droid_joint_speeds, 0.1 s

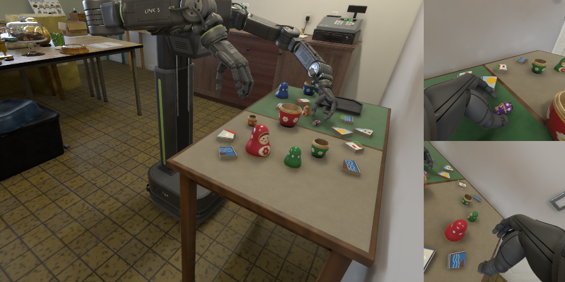R joints 121 85 -112 103 86 -62 14, 503 -431 1003, 0 0 -100, 99 10 0, 60, tips 12 2 105, 18 75 105, 3 76 105, -11 76 102, -23 77 91. L joints 76 21 -97 63 100 -22 34, 654 -18 833, -12 -63 -77, -98 19 0, 23, tips 13 -14 105, 13 -63 105, 5 -36 63, -8 -34 56, -18 -33 50. Torso joints 661. Base. Camera 808 -953 1205, -49 71 -51, 81 59 5

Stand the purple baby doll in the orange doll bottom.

[0.00, 0.00, 0.00, 0.00, 0.00, 0.00, 0.00, 0.25, 0.000, 0.000, 0.000, 0.000, 0.000, 0.000, 0.000, 0.000, 0.000, 0.000, 0.000, 0.000, 0.000, 0.000, 0.000, -0.12, -0.05, 0.06, -0.10, 0.01, 0.03, -0.12, 0.77, 0.000, 0.000, 0.000, 0.000, 0.000, 0.000, 0.000, 0.000, 0.000, 0.000, 0.000, 0.000, 0.000, 0.000, 0.000, 0.000, 0.000, 0.000, 0.00]
